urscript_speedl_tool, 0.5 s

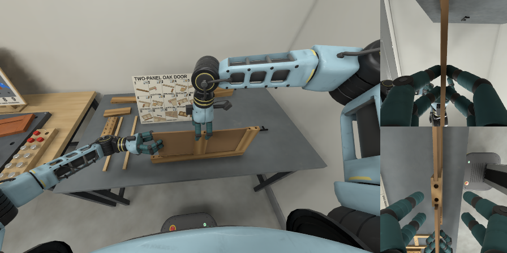R 39 383 293, 0 100 0, 12 0 -99, 56, tips 19 -36 131, 19 36 131, -19 36 131, -19 -36 131. L -130 470 291, 100 2 10, -10 1 100, 0, tips 19 7 130, 19 -8 130, -19 -8 131, -19 7 131. Base. Camera 663, 0 78 63, 100 0 0

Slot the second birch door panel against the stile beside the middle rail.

speedl(in_tool([0.000, 0.000, 0.000, 0.00, 0.00, 0.00]), a=5) # right
rq_move(127) # right
set_thumb([0.000, 0.000, 0.000]) # right
set_index([0.000, 0.000, 0.000]) # right
set_middle([0.000, 0.000, 0.000]) # right
set_ring([0.000, 0.000, 0.000]) # right
speedl(in_tool([0.016, 0.000, 0.005, 0.00, -0.06, -0.01]), a=5) # left
rq_move(255) # left
set_thumb([0.000, 0.000, 0.000]) # left
set_index([0.000, 0.000, 0.000]) # left
set_middle([0.000, 0.000, 0.000]) # left
set_ring([0.000, 0.000, 0.000]) # left
set_base([0.000, 0.000, 0.000])
